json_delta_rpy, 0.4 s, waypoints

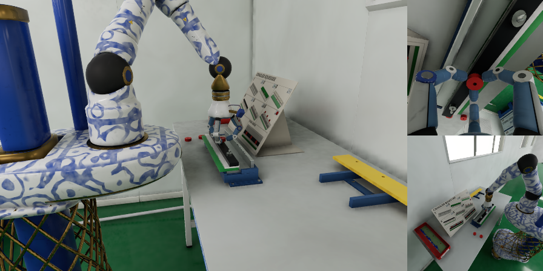R 384 165 75, 0 -1 -100, -100 -1 0, 30, tips 0 -24 132, 19 11 132, -21 9 132. Base. Camera 165 -772 406, 16 94 -30, 98 -18 -4

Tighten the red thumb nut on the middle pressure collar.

{"arm": {"position": {"x": -0.2, "y": -0.1, "z": 0.1}, "rotation": {"roll": 0.0, "pitch": 0.0, "yaw": 1.0}, "grip": 0.25, "thumb": {"thumb_x": 0.0, "thumb_y": -1.5, "thumb_z": 0.0}, "index": {"index_x": 3.7, "index_y": 2.1, "index_z": 1.0}, "middle": {"middle_x": -2.8, "middle_y": 2.2, "middle_z": -0.1}}}
